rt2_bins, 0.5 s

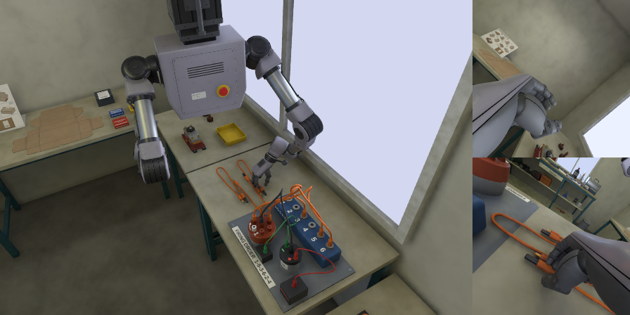R -13 -223 843, -9 -1 -100, -9 100 0, 22, tips 15 28 125, 22 64 125, 5 66 125, -11 40 66, -27 38 60. L 286 226 1153, 70 -71 -7, -71 -69 -11, 29, tips 14 -25 124, 22 -69 125, 5 -69 125, -11 -40 66, -27 -38 59. Base. Camera -1092 175 1983, 75 -19 -64, -29 -95 -6

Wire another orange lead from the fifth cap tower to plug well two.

0 128 127 124 128 128 128 223 128 135 128 128 129 128 128 123 128 128 128 128 128 128 128 128 128 128 128 128 128 178 128 128 128 128 128 128 128 128 128 128 128 128 128 128 128 128 128 128
